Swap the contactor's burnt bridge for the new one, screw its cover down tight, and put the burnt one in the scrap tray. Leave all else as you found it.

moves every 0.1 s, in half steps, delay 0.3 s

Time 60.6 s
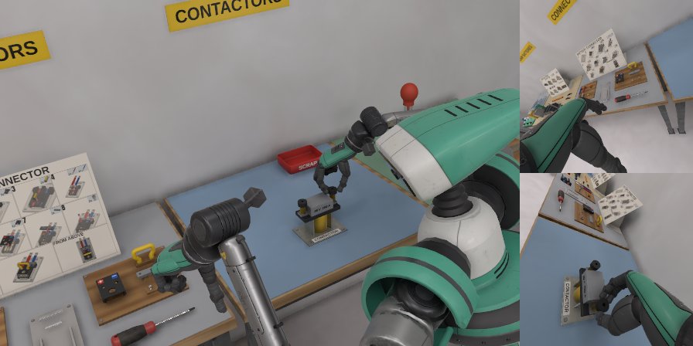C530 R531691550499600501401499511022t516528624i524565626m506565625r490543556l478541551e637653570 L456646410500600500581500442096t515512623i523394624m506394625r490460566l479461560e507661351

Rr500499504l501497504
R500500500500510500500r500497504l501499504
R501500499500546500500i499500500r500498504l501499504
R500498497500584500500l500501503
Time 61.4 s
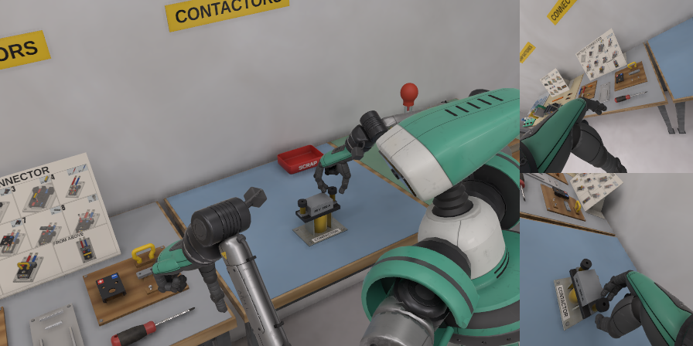C530 R531691550500600500411500546032t515524624i523571625m506570625r490539564l479539559e634650570 L456646410500600500581500442096t515512623i523394624m506394625r490460566l479461560e507661351

R499500499500616500500
R499498499500616500500e392448466
R500500497500616500500e402452459
R501500499500618500500e416450451
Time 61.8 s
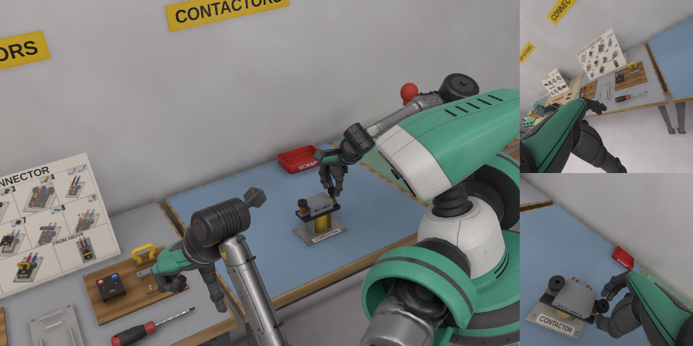C530 R531690550499600500471500596032t515524624i523571625m506570625r490540566l478539559e615637569 L456646410500600500581500442096t515512623i523394624m506394625r490460566l479461560e507661351

R500498500500618500500e428462455
R500500500497616500500
R500500500497614500500e452502482
R501500501497614500500
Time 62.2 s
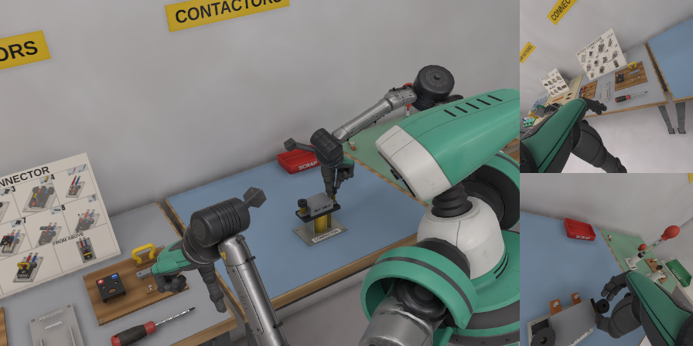C530 R531690550499600501549500587032t515524624i523571625m506570625r490540566l478539559e596627561 L456646410500600500581500442096t515512623i523394624m506394625r490460566l479461560e507662352

R500498500500614500500
R501500499499614501500e494514506
R500500500499616501500
R501500501499616501500
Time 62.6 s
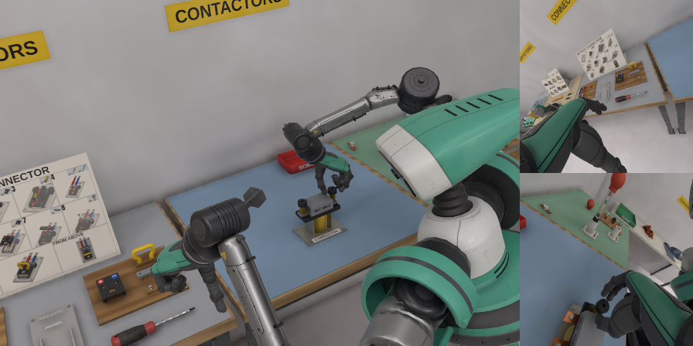C530 R531690550500600501597500526032t515524624i523571625m506570625r490540566l478539559e586626557 L456646410500600500581500442096t515512623i523394624m506394625r490460566l479461560e507661351

R501498501499614501500
R504500501499614501500
R503500500500616503500e576528541
R501502501499616501500t500502500i500498500m500497500e590546546
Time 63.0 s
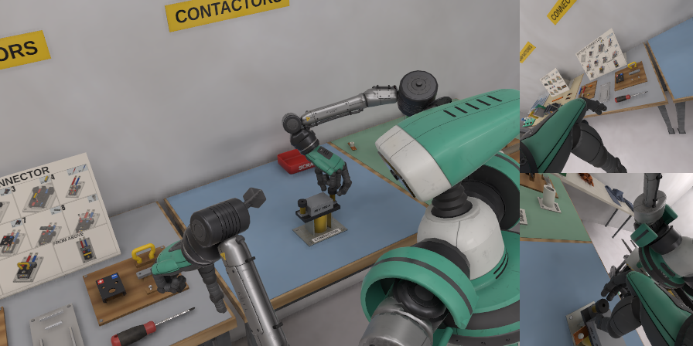C530 R531690550500600501586500449032t515524624i523571625m506570625r490540566l478539559e587629559 L456646410500600500581500442096t515512623i523394624m506394625r490460566l479461560e507662352

R501502501497616503500t500504500i500493500m500495500e601548541
R501502501499608504500i500491500m500495500e601544530
R501500499500570503500t500504500i500496500m500495500
R501498499500530503500t500503500i500501500m500495500
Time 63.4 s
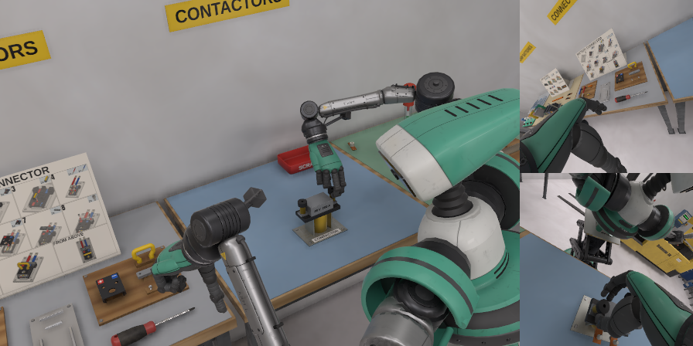C530 R531691550501600501524501403029t515525624i523569625m506569625r490540566l478539559e600634566 L456646410500600500581500442096t515512623i523394624m506394625r490460566l479461560e507661351

Rt500503500m500500499
Ri500498500m500498499
Rt501508498i500494499m500496498r500500498l500500498
Rt501513496i499492498m500493498r500500497l501500497
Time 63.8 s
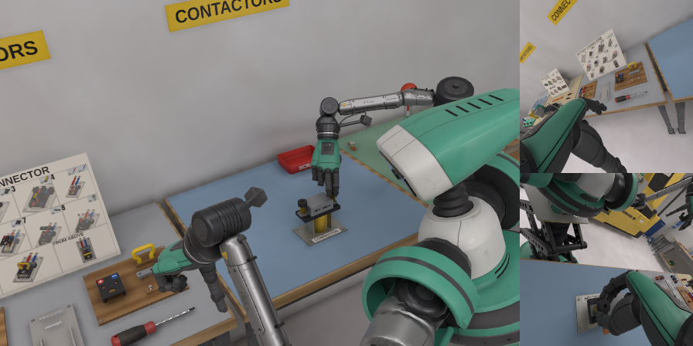C530 R531691550500600501482501402022t515528624i523565625m506564626r490540566l478539559e614640570 L456646409500600500581500442096t515512623i523394624m506394625r490460566l479461560e507661351

R501500499500492500500t500508498i499495499m500495499r500500497
R501500499501458499500t500509498i499495499m500494499r500500497l501501497
R501500499501418499500r500500497
R500500500501394499500r500500497l500501498
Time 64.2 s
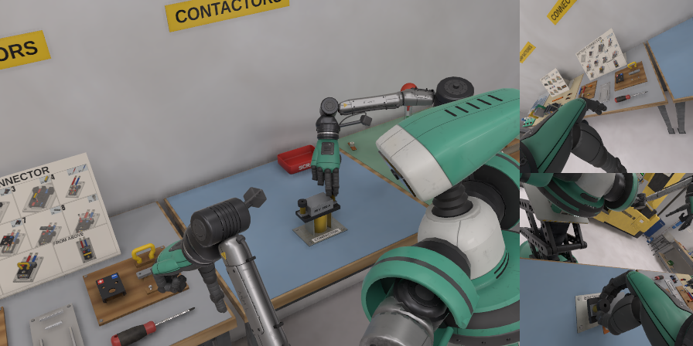C530 R531691550499600501482501402019t515530624i524563625m506564625r490540563l479539557e614640570 L456646410500600500581500442096t515512623i523394624m506394625r490460566l479461560e507662351

R500500500501390499500m500495498r500500497l500500498e411490480
R500500500501390499500t501511497l500500498
R501500499501390499500t501513496i499494498m500494497r500501497l500501498
R501502499501390499500t501511497i499495499m500495498e444484474
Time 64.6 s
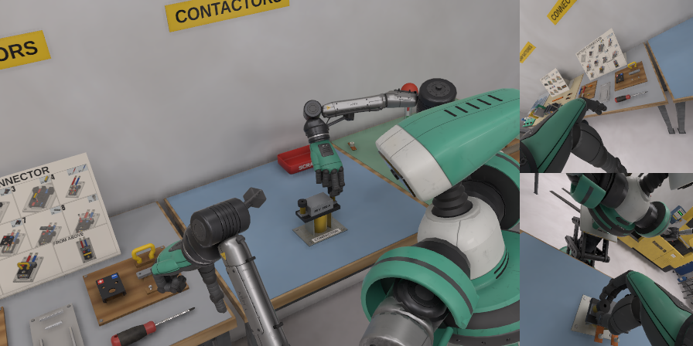C530 R531691550499600501537501407019t515529624i524563625m506563626r490540560l479540554e603640569 L456646410500600500581500442096t515512623i523394624m506394625r490460566l479461560e507661351

R501500499503390497500t500513496i499495498l500501499e457466467
R500500497503390497500t500514496i499494498m499495498r499501499l500501499e471450461
R500500497501390499500e486450466
R501500499501390499500r500502499e503456475
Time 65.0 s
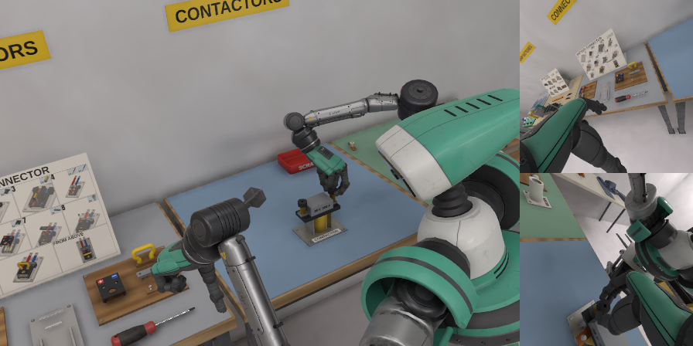C530 R531691550499600500591501458018t516529624i523562625m507562625r490541557l478541552e589638564 L456646410500600500581500442096t515512623i523394624m506394625r490460566l479461560e507661351

R501500499501390499500t499514496m500495498e519460482
R501500499501390499500e530464488
R501500499500390500500
R501500499500390500500e556486512
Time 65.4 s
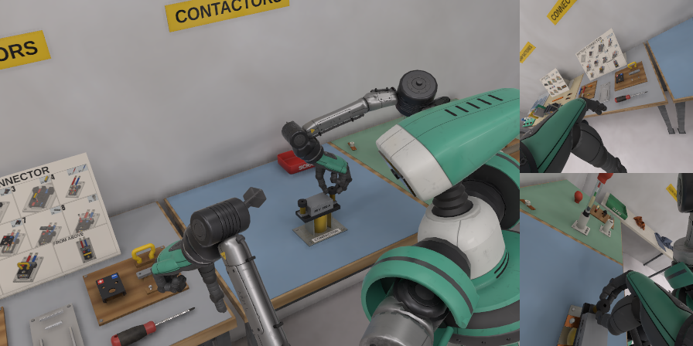C530 R531691550500600501595500532018t516529624i523562625m506562625r490543556l478542551e586628558 L456646410500600500581500442096t515512623i523394624m506394625r490460566l479461560e507661351

R501500499500390500500e566506528
R501500499501390501500
R501500499501390501500
R503500500500388500500e598556544
